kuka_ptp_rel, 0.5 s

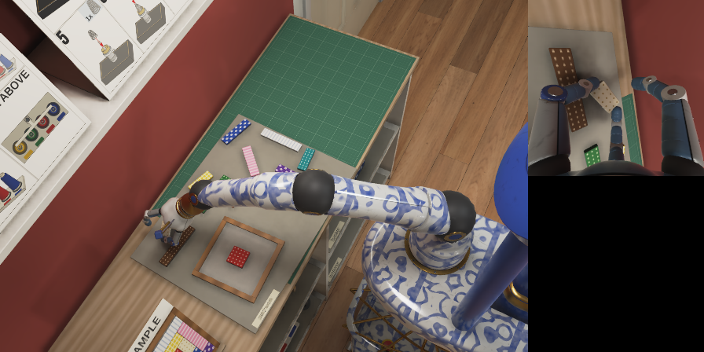R joints -33 57 -22 73 61 19 11, 742 269 64, 58 27 -77, 71 -63 31, 54, tips 0 -35 146, 29 17 146, -30 19 146. Torso joints 511. Base. Camera 60 632 1447, 31 -39 -86, -87 -49 -9

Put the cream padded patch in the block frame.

PTP_REL {A1 11.35, A2 -9.00, A3 15.94, A4 12.38, A5 3.79, A6 2.49, A7 -30.29}
GRIP(50.8)
